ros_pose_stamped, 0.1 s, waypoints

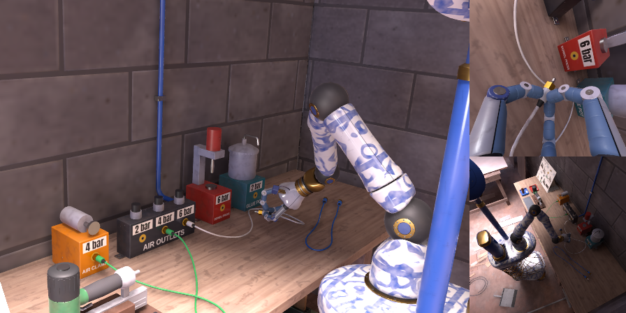R 562 -136 73, 71 19 -67, 55 -75 37, 9, tips 0 -16 133, 6 3 128, -11 10 132. Base. Camera -313 1124 693, 60 -75 -28, -77 -64 6
pose: {position: {x: 0.5620, y: -0.1355, z: 0.0726}, orientation: {x: 0.845, y: 0.351, z: 0.400, w: 0.055}}
gripper: {position: 0.0087}
thumb: {thumb_x: 0.0000, thumb_y: -0.0160, thumb_z: 0.1333}
index: {index_x: 0.0060, index_y: 0.0032, index_z: 0.1284}
middle: {middle_x: -0.0107, middle_y: 0.0095, middle_z: 0.1322}
base: {forward: 0.0000, left: 0.0000, turn_left: 0.000}

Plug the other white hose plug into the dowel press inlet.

pose: {position: {x: 0.6139, y: -0.1089, z: 0.0618}, orientation: {x: 0.880, y: 0.225, z: 0.401, w: 0.118}}
gripper: {position: 0.0000}
thumb: {thumb_x: 0.0000, thumb_y: -0.0040, thumb_z: 0.1239}
index: {index_x: 0.0025, index_y: 0.0017, index_z: 0.1269}
middle: {middle_x: -0.0012, middle_y: -0.0035, middle_z: 0.1217}
base: {forward: 0.0001, left: 0.0001, turn_left: 0.000}
